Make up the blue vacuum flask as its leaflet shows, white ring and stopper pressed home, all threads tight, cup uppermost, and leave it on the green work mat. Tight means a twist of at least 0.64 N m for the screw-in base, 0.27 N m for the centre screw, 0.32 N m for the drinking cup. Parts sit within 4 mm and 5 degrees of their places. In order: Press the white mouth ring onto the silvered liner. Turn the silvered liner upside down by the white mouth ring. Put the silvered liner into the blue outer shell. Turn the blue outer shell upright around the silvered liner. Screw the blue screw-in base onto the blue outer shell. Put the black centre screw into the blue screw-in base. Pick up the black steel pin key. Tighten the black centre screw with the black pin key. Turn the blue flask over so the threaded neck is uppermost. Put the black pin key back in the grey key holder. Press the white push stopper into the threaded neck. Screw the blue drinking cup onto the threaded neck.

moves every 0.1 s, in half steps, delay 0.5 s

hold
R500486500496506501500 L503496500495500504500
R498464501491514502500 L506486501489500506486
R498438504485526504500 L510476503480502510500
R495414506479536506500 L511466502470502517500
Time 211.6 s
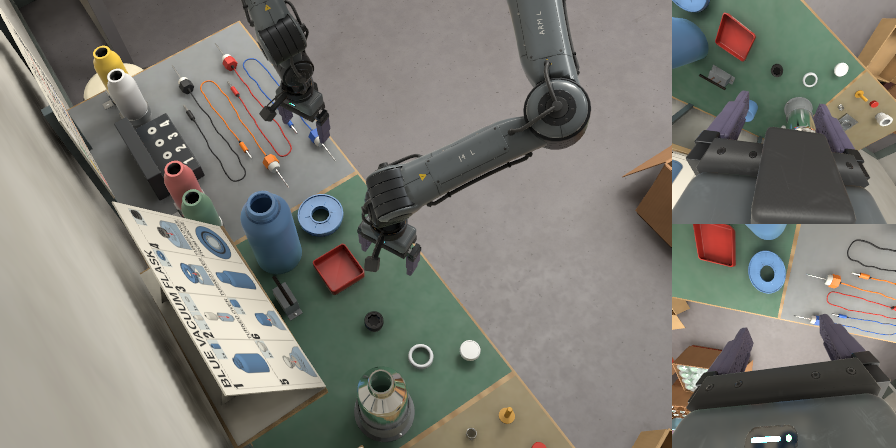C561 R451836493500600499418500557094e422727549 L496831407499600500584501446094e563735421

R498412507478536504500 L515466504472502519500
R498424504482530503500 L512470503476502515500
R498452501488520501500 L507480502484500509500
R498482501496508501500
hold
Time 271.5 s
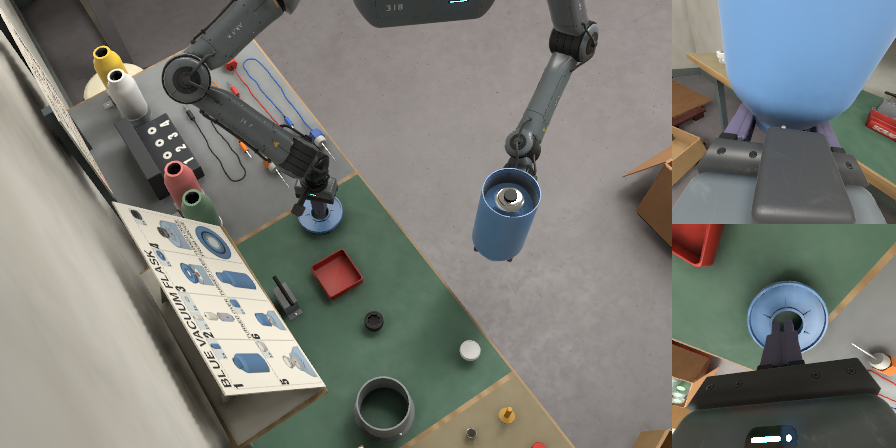C561 R452900476500600500403500525003e395784491 L555884433464500407407497536068e611842555

hold
R500502500500502500500
hold
hold
R500500500500502500500
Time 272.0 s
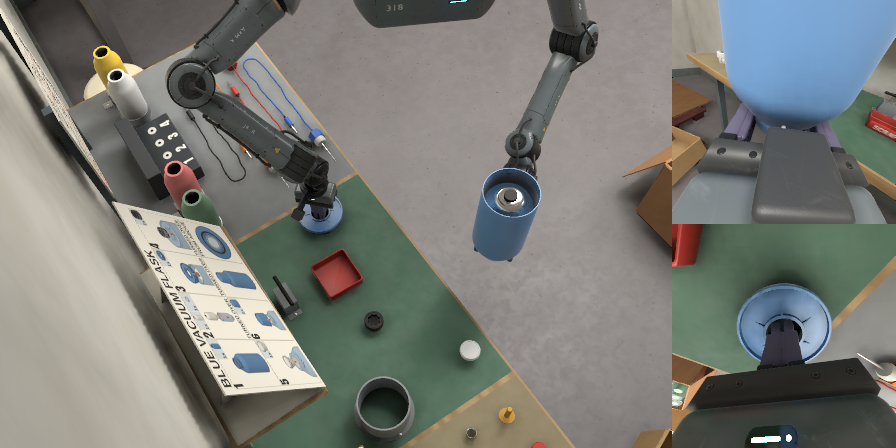C561 R452907476500600500403500525003e397787490 L555884433464500407407497536068e611842555

hold
hold
R500500500500502500500
hold
hold
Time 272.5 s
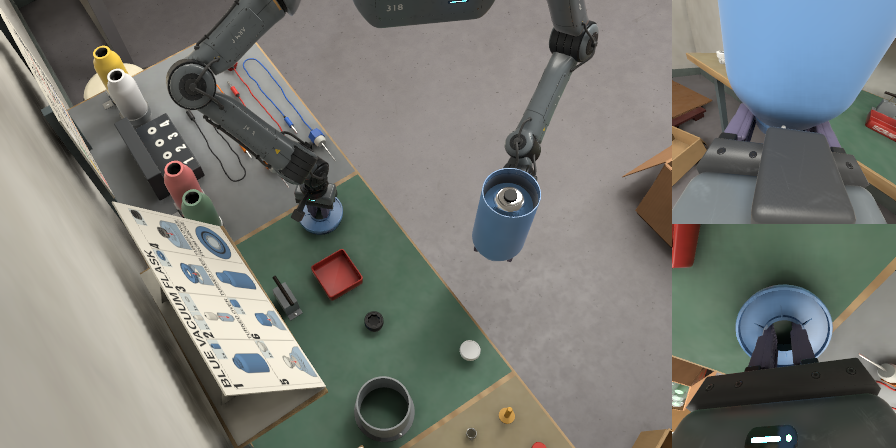C561 R452907476500600500404500527023e397787490 L555884433464500407407497536068e611842555

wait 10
R500484497
R503462498500496500500
R520436490500480500500 L497500500
R543418480500462500500 L496504501
R569418468503442500500e539464443 L496508501
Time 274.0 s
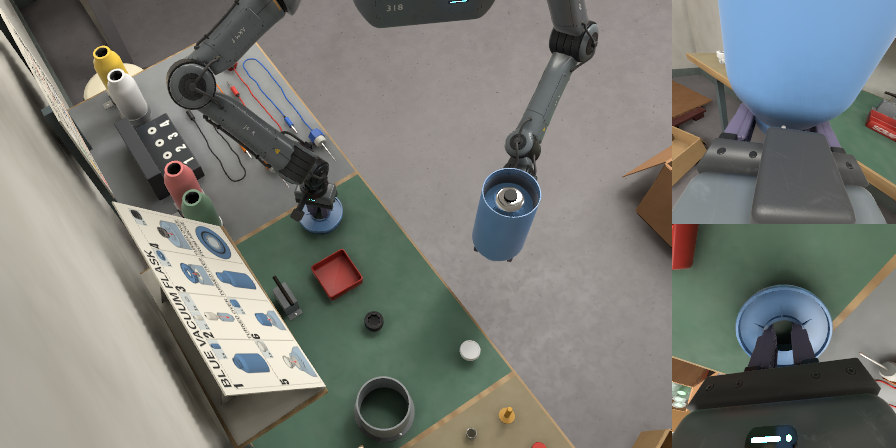C561 R452907476500600500404500528023e397787490 L555884433464500407407497536068e611842555

R587426462503428500500e563464425 L497510502
R594430462503420500500 L498510504500498500500
R593430464503416500500 L498512504
R590428470503416500500 L497516502
R588422474503416500500 L498520501499500498500
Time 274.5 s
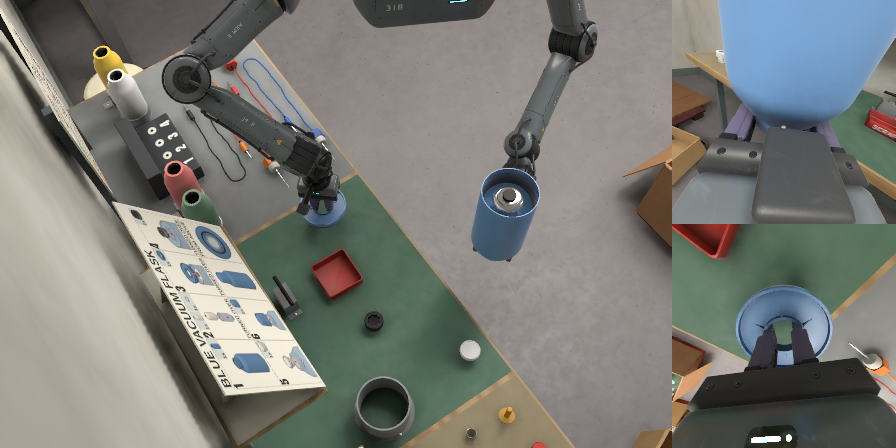C561 R458891474501600500400500507023e399779484 L554885433464500407407497536068e610842554

R587418479504418499500e579442455 L503524500500498497500
R585414486504418499500e588414461 L503524500
R582412488502418499500e587406472 L504526499
R580410490503420498500e585402486 L506528498
R581412491504420499500e582410496 L504528499
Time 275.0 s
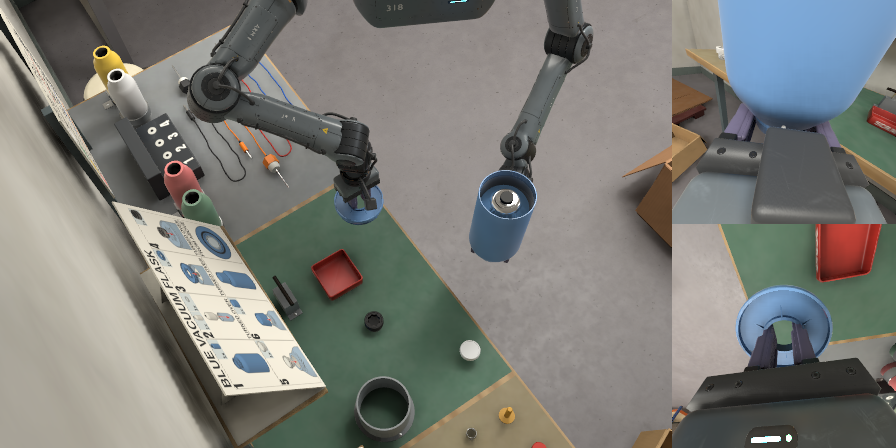C561 R486869463499600502430501428024e421769466 L554890434465500406407498535068e607843554

R584416489503420498500e580426502 L503524500
R591424484503420498500 L501522502502500499500
R595432476500424497500 L502518503
R602448466499428496500 L498510507
R606468458499432496500 L492504509
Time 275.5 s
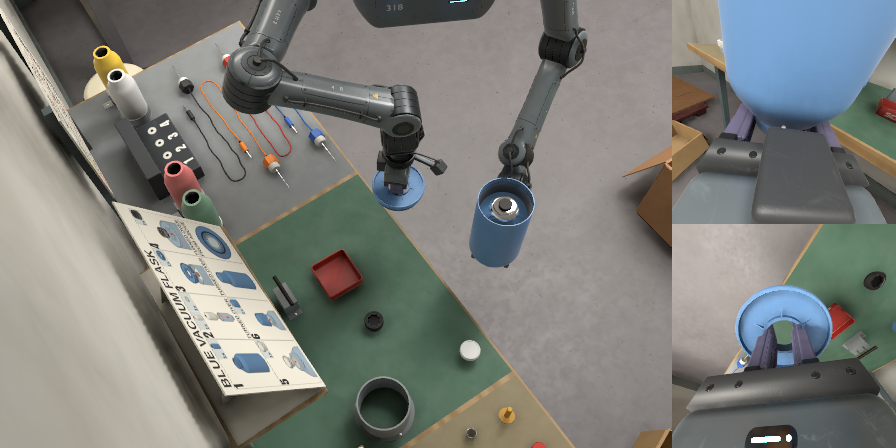C561 R509844460497600504502504400024e444744460 L555898434465501406406498535068e604844551

R607488452498440497500 L488496511497500500500
R600506450498448497500 L488492511
R577522459498462497500 L490492510
R548532474498476497500 L493494508
R522526486499488498500 L495496504
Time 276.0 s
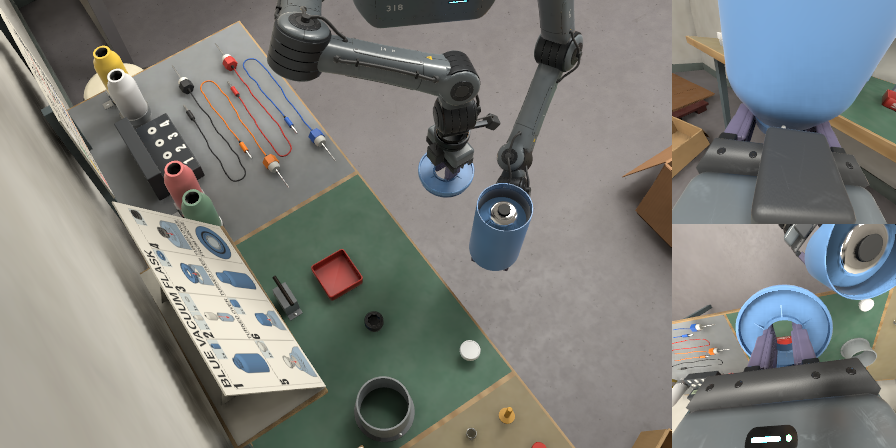C561 R533829454497600503563504422024e470732463 L554902435465502406406498535068e602845551

R507512492499496498500
R502504496
hold
hold
hold
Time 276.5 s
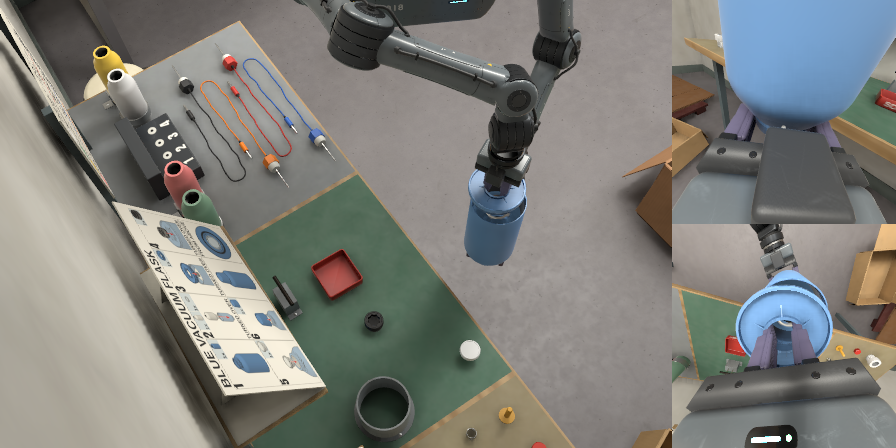C561 R554833444499600501587502451024e489736467 L552901438465501406406499535068e601845553

hold
hold
hold
hold
hold
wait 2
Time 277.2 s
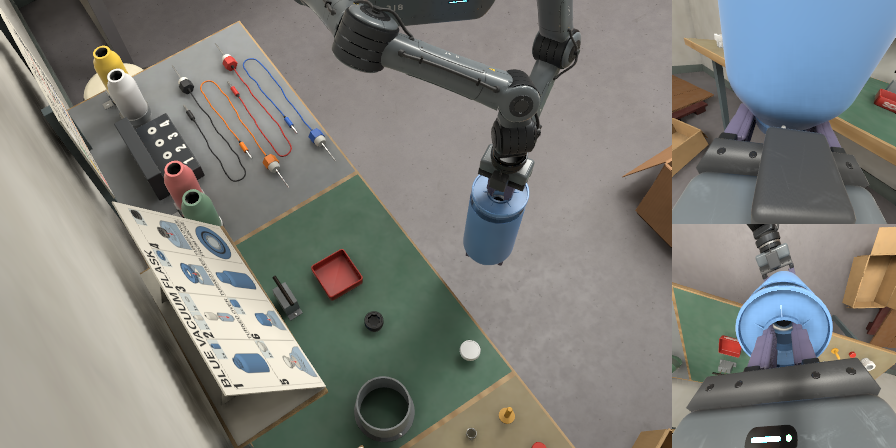C561 R554834443499600500588501452024e489736466 L552901438465501406406499535068e601845553

R498508501
R498518501498500501500
R500524500
R500524500
R500518500
R500510500500508500500
R499506498500546500500
R499504498499586498500
R499502498498602501500
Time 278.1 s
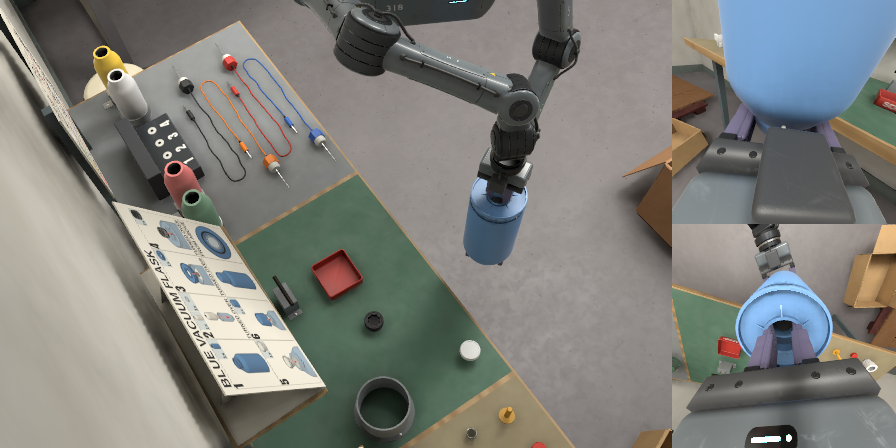C561 R554839443499600500588501452024e490739466 L552901438465501406406499535068e601845553

R500502500498606501500
R500504500497608500500e495520494
R499504498500608500500e499506498
R499502498500608500500e499506498
R500502500498608501500e500502500
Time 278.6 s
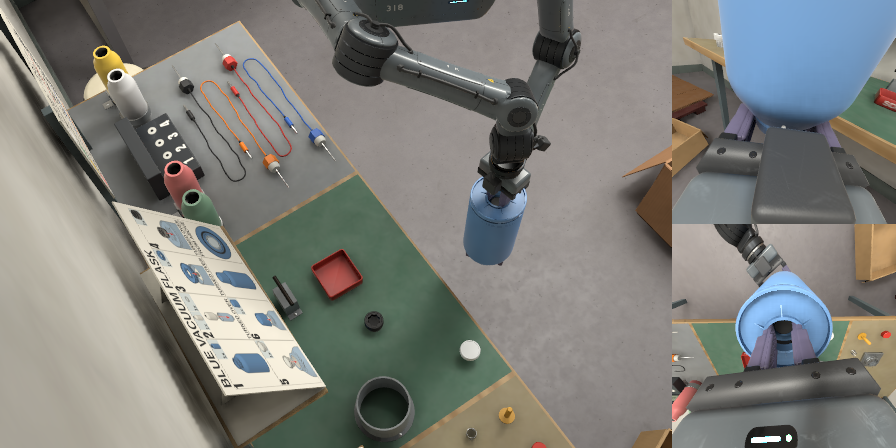C561 R554839443499600500551501414024e489744464 L552901438465501406406499535068e601845553

R500504500498608501500e503502500
R500504500498608501500e503502500
R499502498498608501500e500502500
R497502500498608501500e500502500
R498502501498608501500e500500500
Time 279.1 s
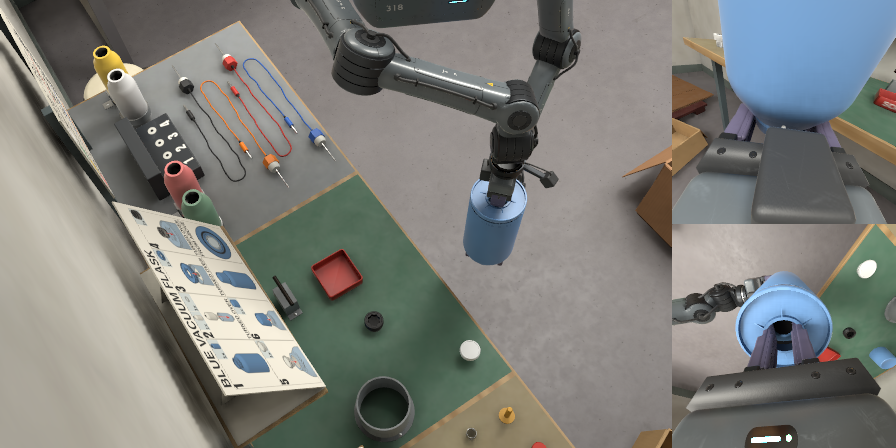C561 R554840443499600500453500412024e488746463 L552901438465501406406499535068e601845553

R500502500498608501500e501496502
R499504498500608500500e503502500
R499502498500608500500e503502500
R500502500498606501500e503504500
R500502500498606501500e503504500
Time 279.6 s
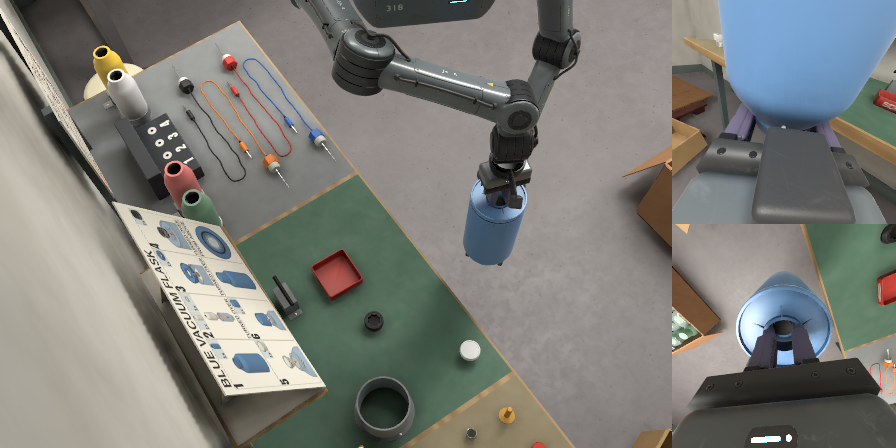C561 R554840443499600500400500505024e488747463 L552901438465500406406499535068e601845553

R499502498500608500500e504498502
R499502498500606500500e503502500
R498502501500606500500e503500500
R498502501500608500500e503500500
R500500500500608500500e502508499
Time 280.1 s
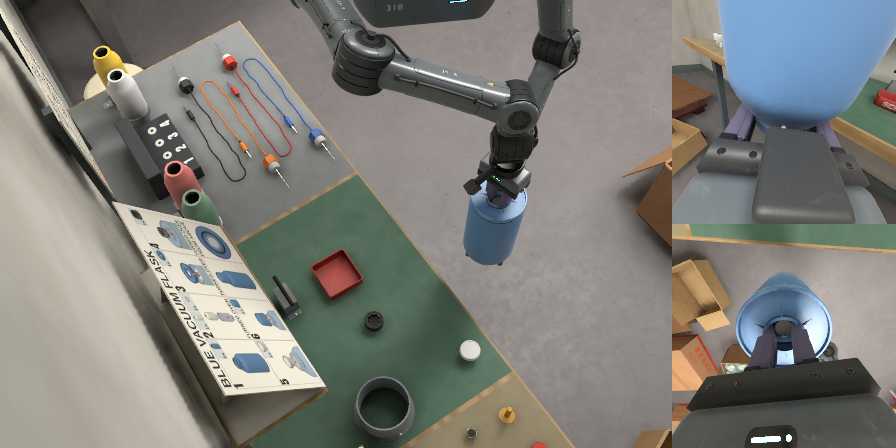C561 R554840443499600499444500583024e488747463 L552901438465501406406499535068e601845553

R500500500500606500500e503504500
R500502500500606500500e499508498
R500502500500600500500
R499500498500562500500
hold
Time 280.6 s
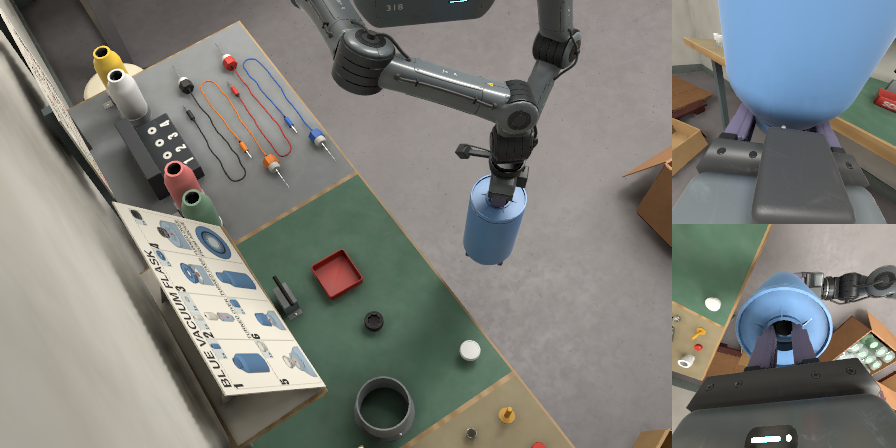C561 R554840443499600499551501586024e488747463 L552901438465501406406499535068e601844553

hold
hold
hold
hold
R500500500500500500490
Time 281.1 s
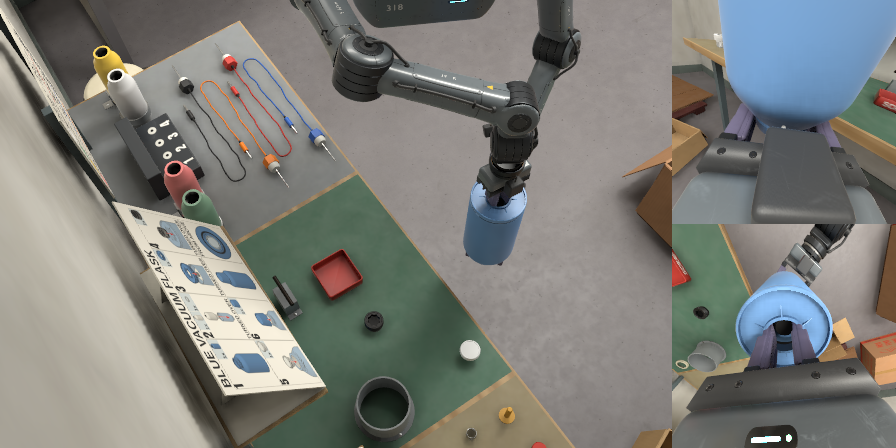C561 R554840443499600500590501544024e487750462 L552901438465501406406499535068e601845553

R500500500500500500490
R500500500500500500490
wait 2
R500500500501500502497
R500500500501488502500
R502500499500446500500e504480505
R502500499500410500500
R500500500502398499500
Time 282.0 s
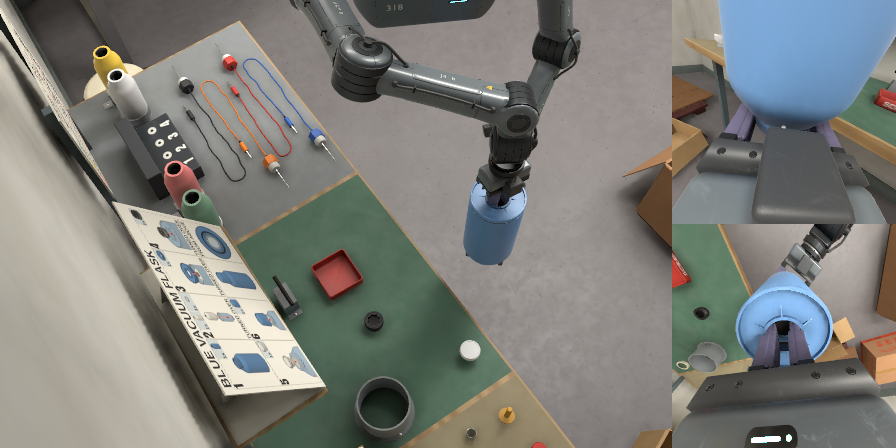C561 R554840443499600500590501544014e487750462 L552901438465501406406499535068e601845553

R500500500502396499500
R499498498500394500500e511466512
R502498499501394502500
R502500499501396502500
R500500500502396499500
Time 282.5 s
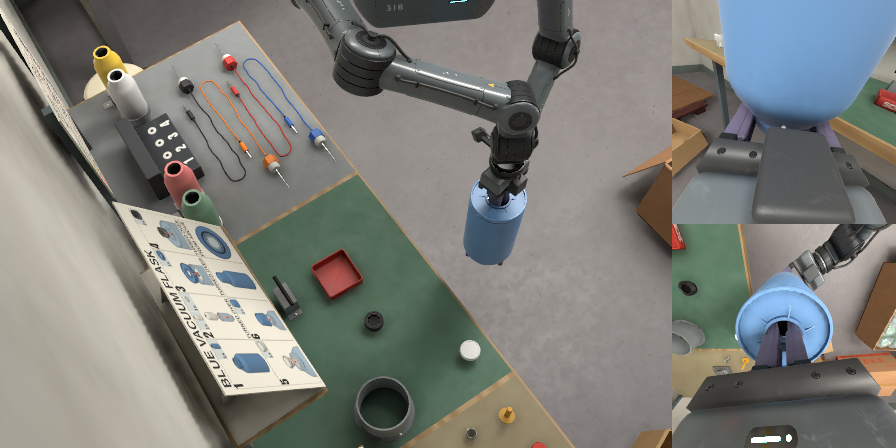C561 R554840443499600500551501586011e488745463 L552901438465501406406499535068e601845553

R500500500502396499500e502484506
R500500500500394500500e501496502
R502498499500394500500e500502500
R502498499502396499500e500500500
R499500498503396500500e500500500
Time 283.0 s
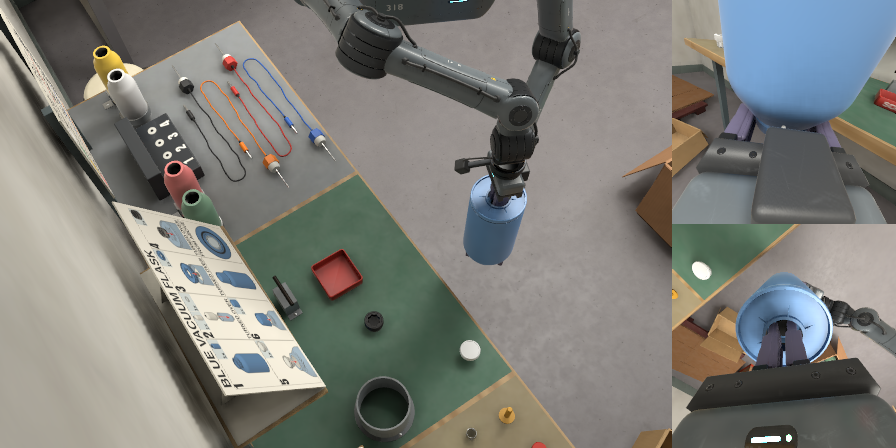C561 R554840443499600500463500593011e491737467 L552901438465501406406499535068e601844553

R499500498500394500500e500500500
R500500500500394500500e500500500
R500498500500396500500e500498500
R500500500502396499500e500498500
R500500500503394500500e500502500
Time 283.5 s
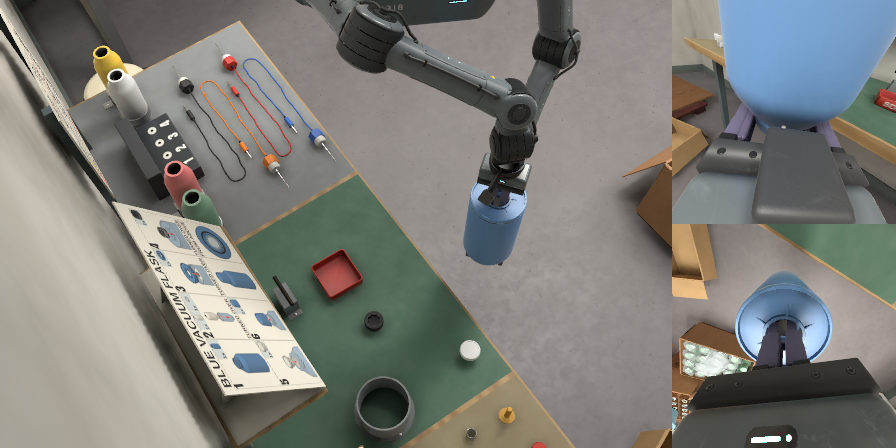C561 R554840443499600500401499517011e491737467 L552901438465501406406499535068e601845553

R500500500501394502500e502504499
R502500499500408500529
R502500499500450500500
hold
hold
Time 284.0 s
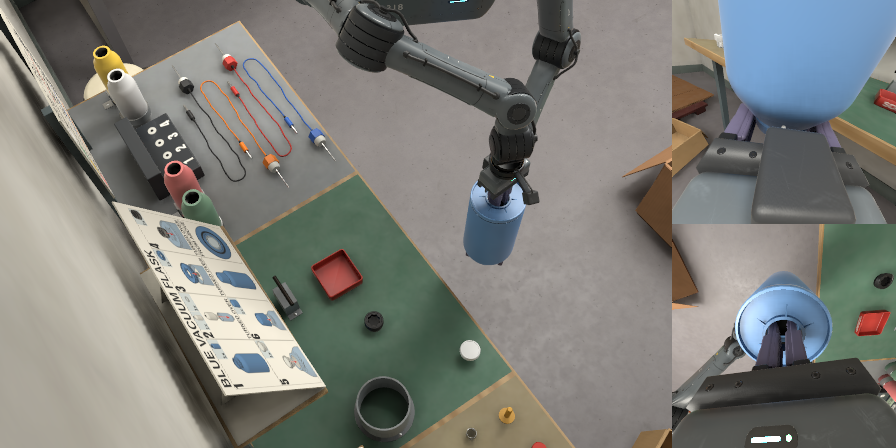C561 R554840443499600500434499425011e491737467 L552901438465501406406499535068e601845553

hold
R499500498500502500500
hold
R500500500500502500500
R500500500500514500500
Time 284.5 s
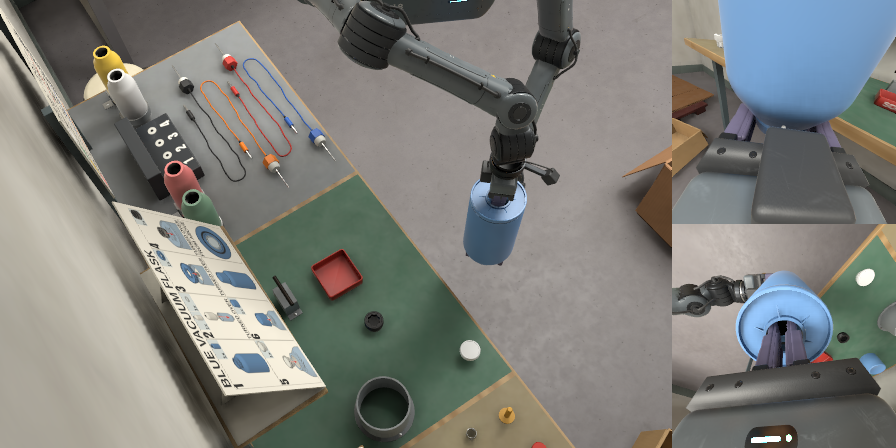C561 R554840443499600500481500402015e492736468 L552901438465501406406499535068e601844553

R500500500500552500500
R499500498499586498500
R499500498497598500500
R502500499498600501500 L499498498500498503500
R502500499500600500500
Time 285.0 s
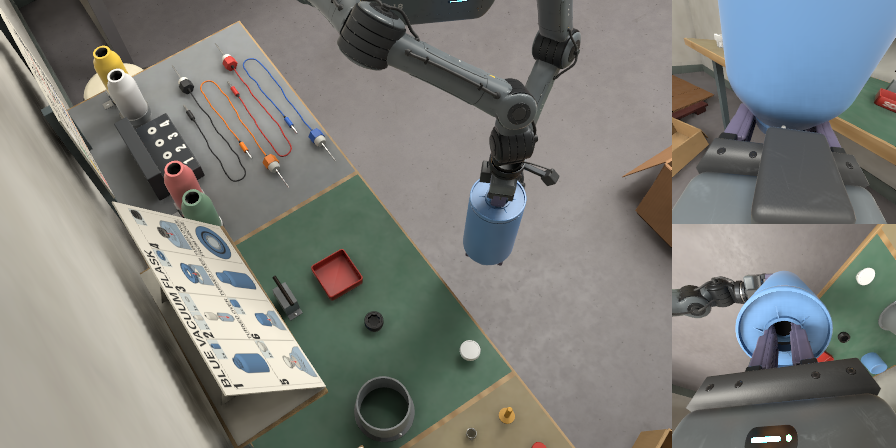C561 R554840443499600500476500403022e492736467 L552901438465501406406499535068e601844553

R499500498499600498500
R500500500497600500500e492522493
R500500500498600501500e499508498
R500500500500600500500e501496502
R499500498500600500500
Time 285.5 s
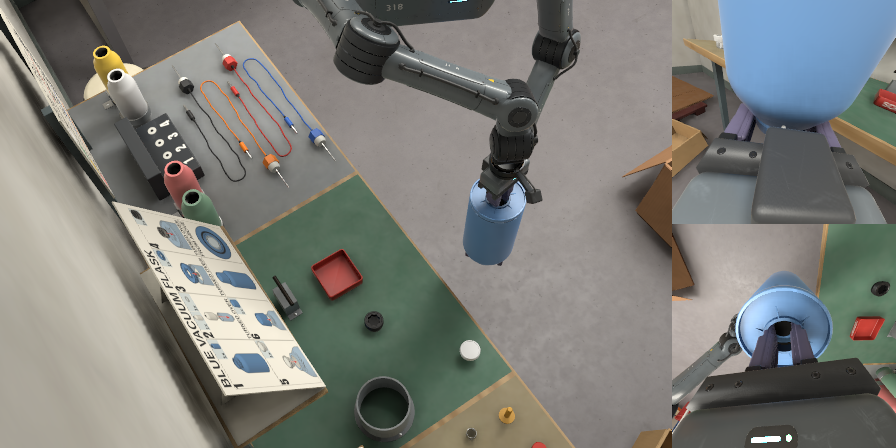C561 R554840443499600500409499459022e489744464 L552901438466500406406499534068e601844553

R499500498498600501500e503502500
R500500500498600501500e504496502
R500500500498600501500e504498502 L502498499
R499500498500600500500e503502500
R499500498500600500500e503500500
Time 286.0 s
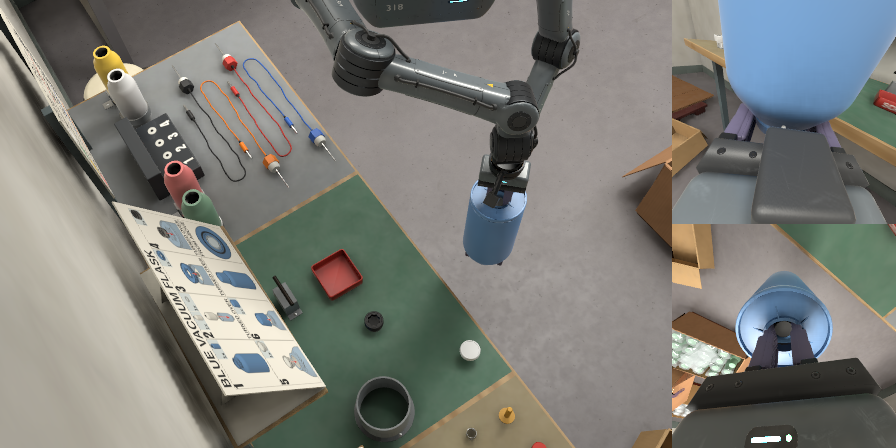C561 R554840443499600500414500551022e487748463 L552901438465500406406499535068e601845553

R500500500500600503500e505494504
R500500500500598503500e504500502
R500500500500600500500e500502500
R497500500500600500500e499506498
R500498500501592502500e504500502
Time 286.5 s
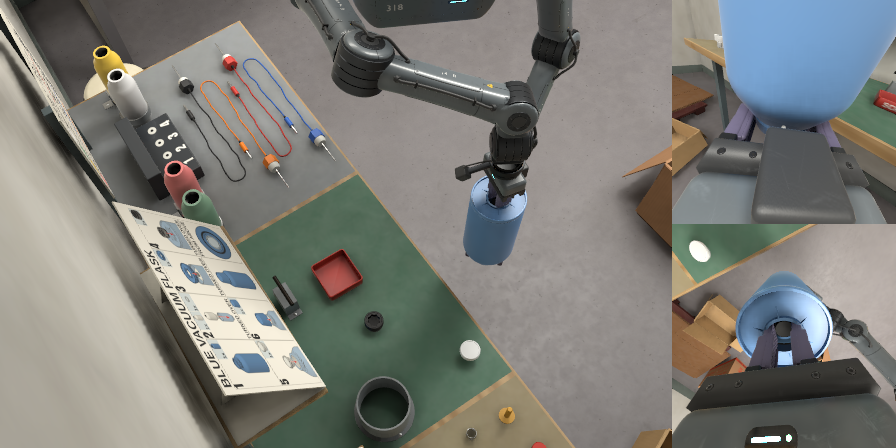C561 R554841443500600500483500599022e487747463 L552901438465500406406499534068e601845553

R500498500501570502500
R501498502500544500500
R500500500500524500500
hold
hold
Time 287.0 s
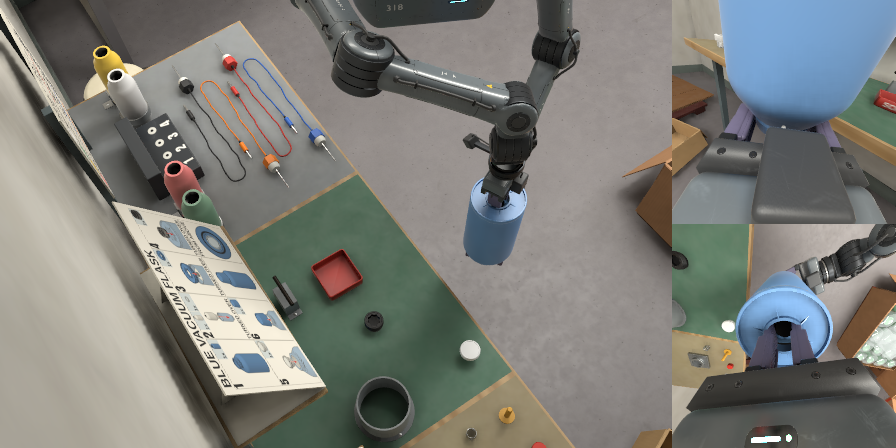C561 R554841443499600499570501571022e487748463 L552901438465500406406499535068e601845553

hold
hold
R500498500503516500500
R500498500502526499500
R501500502502520499500
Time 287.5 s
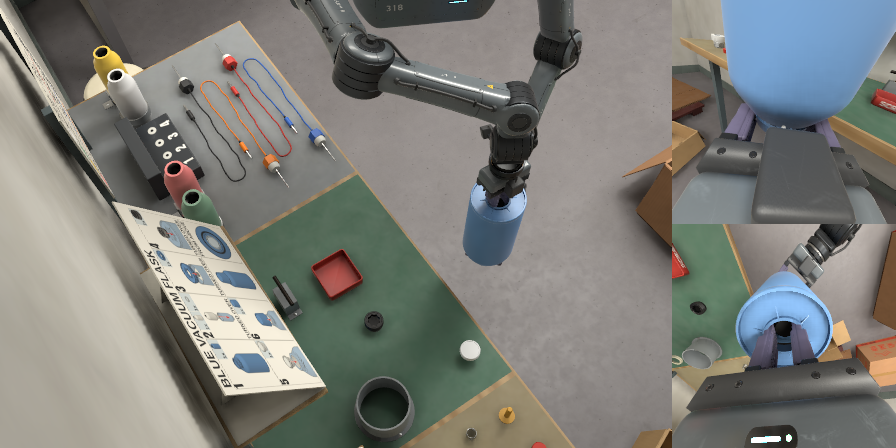C561 R554841443499600499587502550022e488749463 L552901438464500407407499536067e602845553

hold
hold
hold
hold
hold
hold
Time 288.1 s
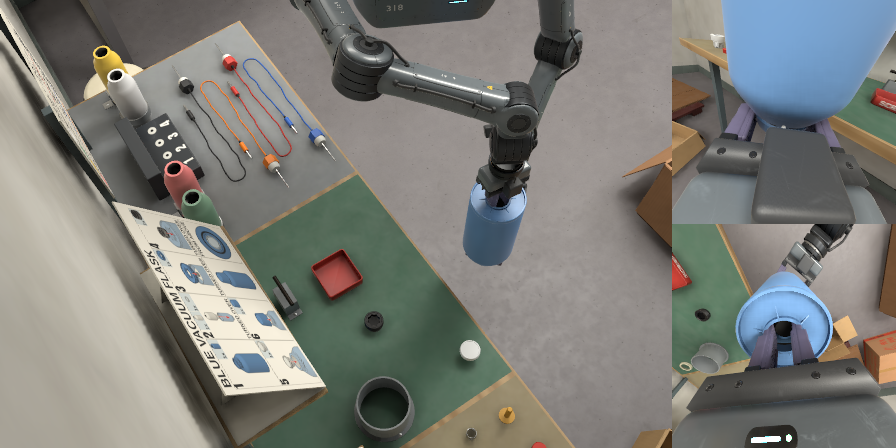C561 R554841443499600499591501542023e487750462 L552901438463500407407499537067e602845552

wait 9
R500500500502506499490
R500500500502506499490
R500498500502506499490
hold
hold
R500500500501504502496
R500498500
R502484499e500484503
R500464497499500498500e495468504
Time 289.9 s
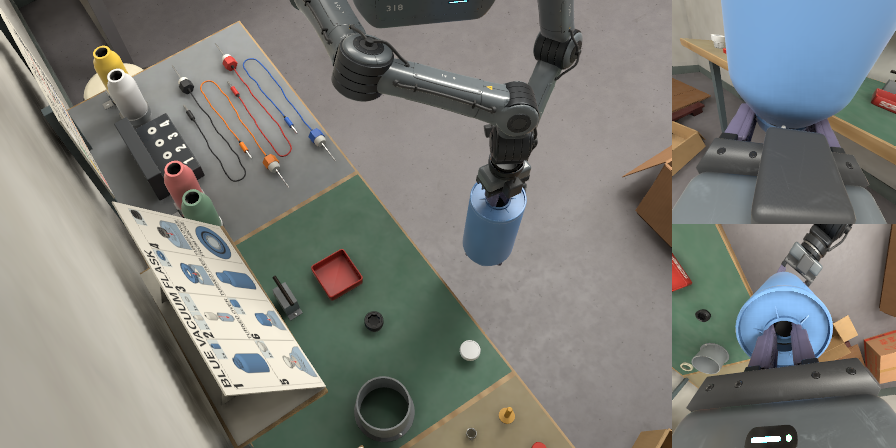C561 R554841443499600499591501541014e487750462 L552901438464500407407499536067e602845553

R496444495498496497500e486450505
R491432484494486495500e472438506
R471434459482460486500
R453444435468436477540
R444462427459426476540
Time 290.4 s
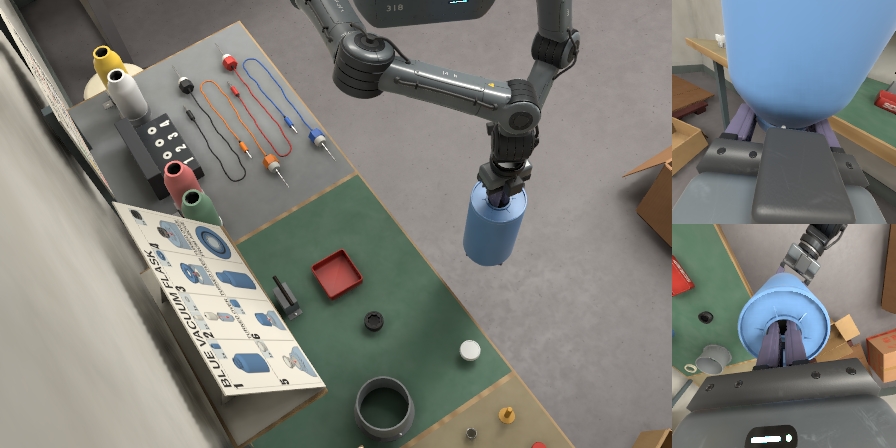C561 R554835443499600499592501539010e487746463 L552901438466500406406499534067e601845553

R444484429456426481540 L497498500499500498500
R446506435452424489540
R447528443446424495540
R445554451442424503540
R444574459440426510529e426540506
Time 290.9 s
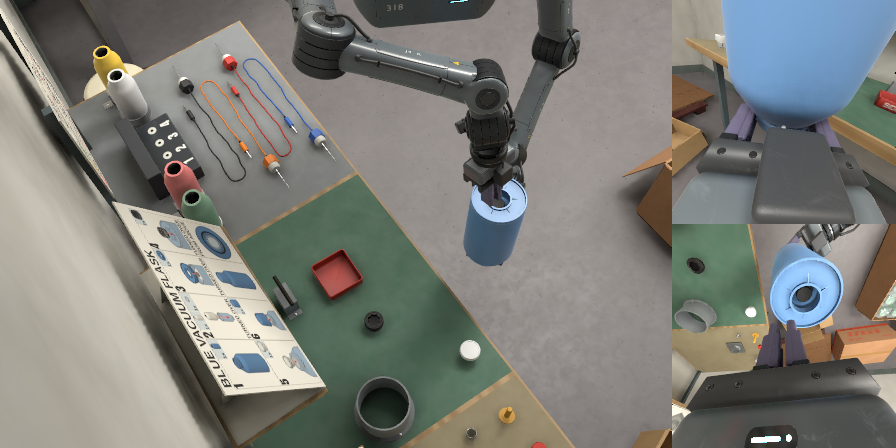C561 R543821428522595478561505579010e464733462 L551901438466500406406499534067e601845553

R446588465438430517500e447546503
R448596471438436521500e462554499 L502498499
R446600475438438527500e475558497
R445598477439438531500e486556495
R443594481441438535500e494556495
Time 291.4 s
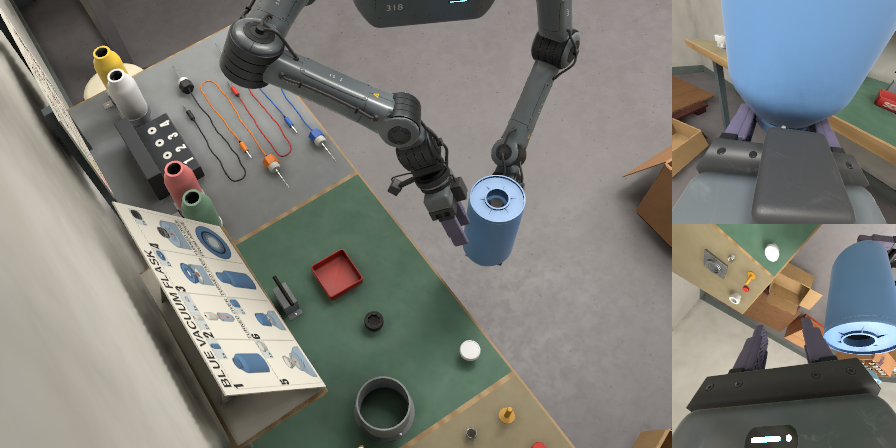C561 R530831415543579457502546589050e436739463 L552901438466500406406499534067e601845553

R441588482439438536500e478574501
R440584483441438537500e466588511
R435582484440436540500e462586519
R434578485440434543500e468578521
R431574485440432543500e469576526
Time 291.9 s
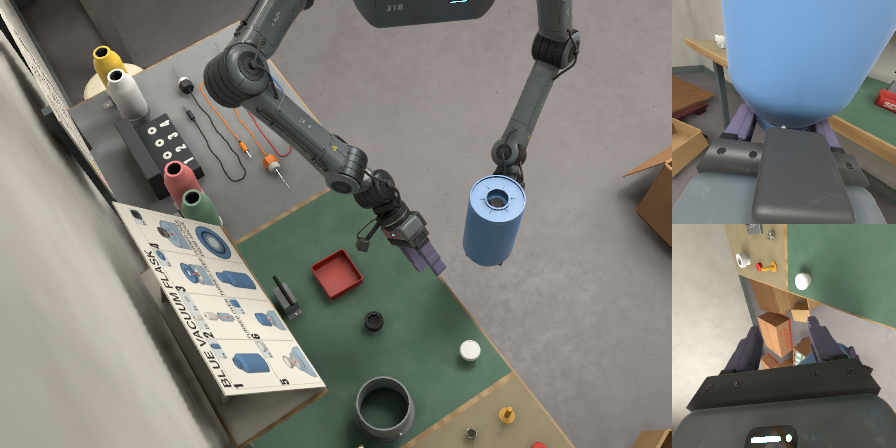C561 R515857409554564446444576533063e430754462 L552901438466500406406499534067e601845553

R434576485439432541500e476584528
R436580485439434539500e489590531
R456572485453450531500e505582526
R481556484469470519500e519566516
R496534488483484508500e517542510
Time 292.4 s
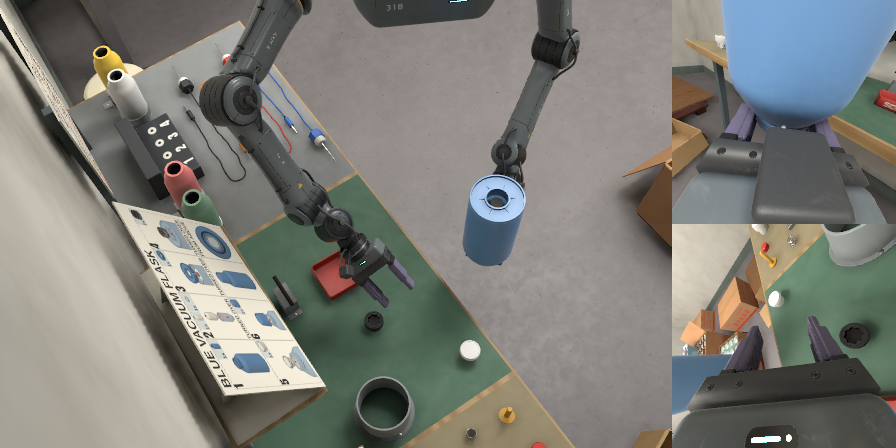C561 R494882404566556450426537444063e421776467 L552901438466500406406499534067e601845553

R499516496494494505500e505520506
Re498506504
R499500498500500500500
hold
R502500499
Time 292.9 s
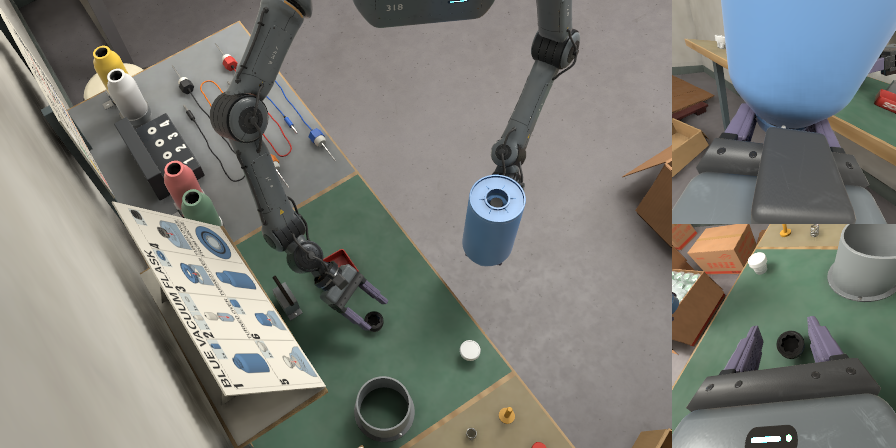C561 R487897401571554456447501415063e423796473 L552901438466500406406499534067e601845553

hold
hold
R502506499e499510506
R502512499e500518507
R502516499e504520509
R502516499e506520508
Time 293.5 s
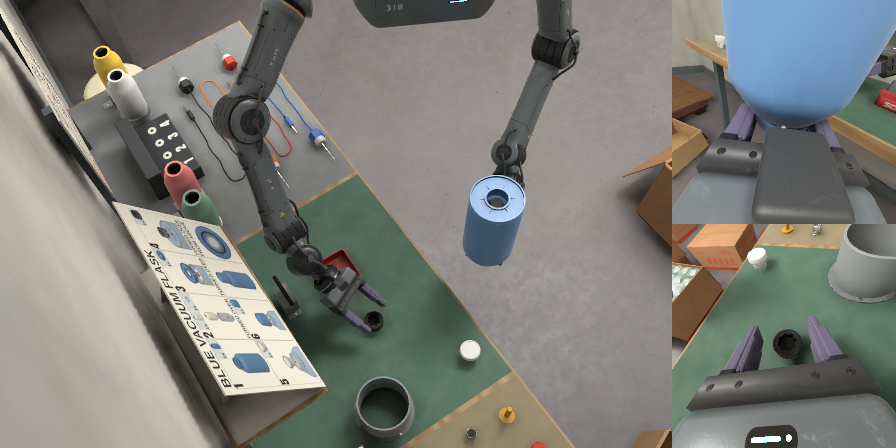C561 R487897401571554456447500415063e423797474 L552901438466500406406499534067e601845553

R500514500e505516506
R499508498e501510504
R499502498e500504503
Re500502503
hold
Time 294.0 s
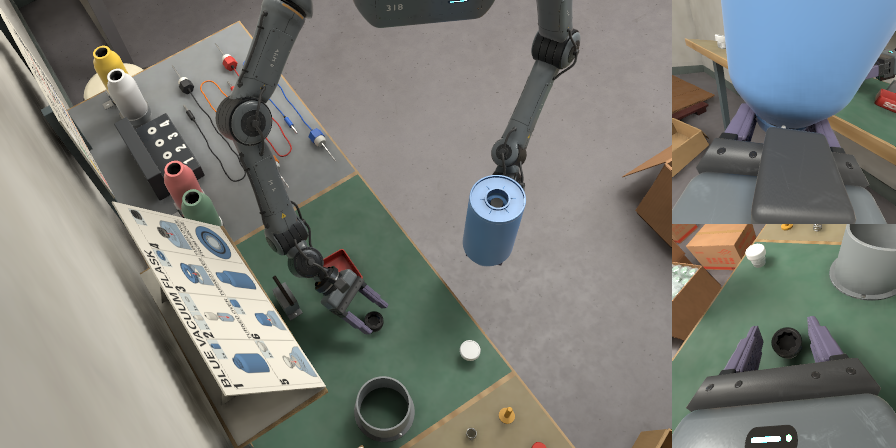C561 R487901401571554456447500415063e423801476 L552901438466500406406499534067e601845553

R500500500500500500472
hold
hold
hold
hold
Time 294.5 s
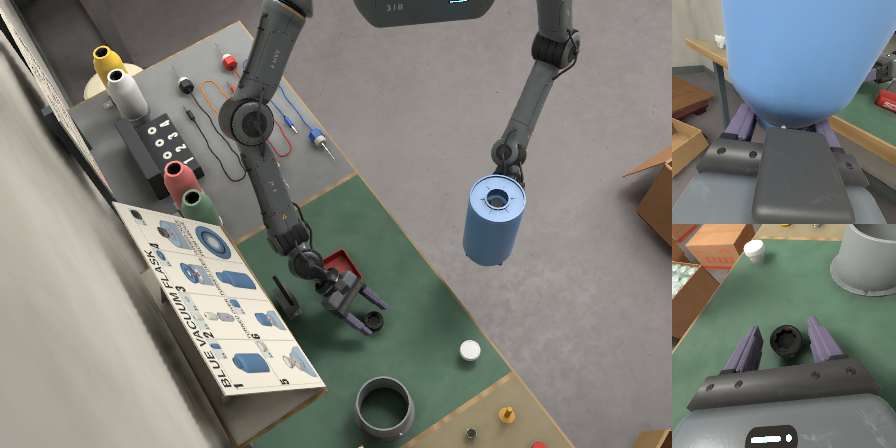C561 R487902401571554456447500415063e423803477 L552901438466500406406499534067e601844553

hold
hold
hold
R500484500
R503464500e468472501
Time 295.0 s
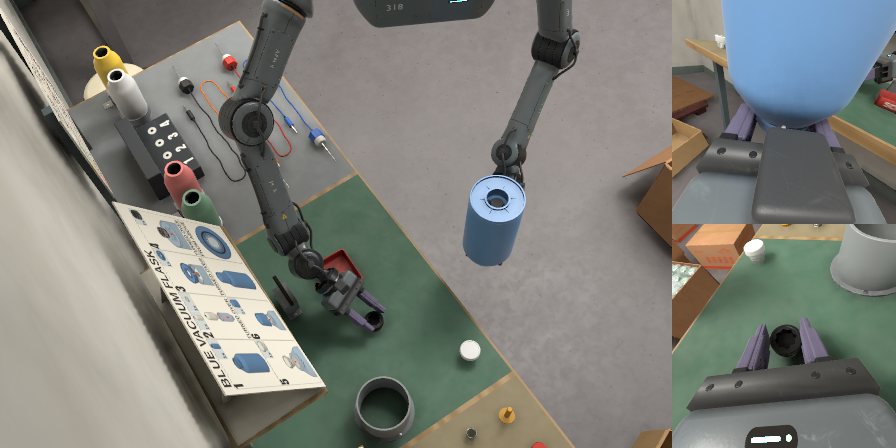C561 R487902401571554456447500415042e423803477 L552901438466500406406499534067e601844553

R514434505501502502500
R528410514501502502500
R544402522502504503500
R556404531502504503500
R563406533502506503500
R564408535502506503500
R565408533502504503504
